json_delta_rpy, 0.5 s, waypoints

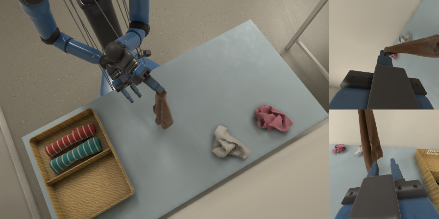R 465 -63 200, 97 16 -17, 19 -97 16, 36. L 572 27 407, 85 37 -36, -34 -14 -93, 2. Base. Camera 932 -107 1318, -29 12 -95, 49 87 -4

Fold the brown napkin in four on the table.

{"right": {"position": {"x": 23.9, "y": 22.4, "z": -19.3}, "rotation": {"roll": -4.8, "pitch": -1.2, "yaw": -1.6}}, "left": {"position": {"x": 14.3, "y": -4.7, "z": 0.3}, "rotation": {"roll": 0.0, "pitch": 0.0, "yaw": 12.2}, "grip": 0.00}}
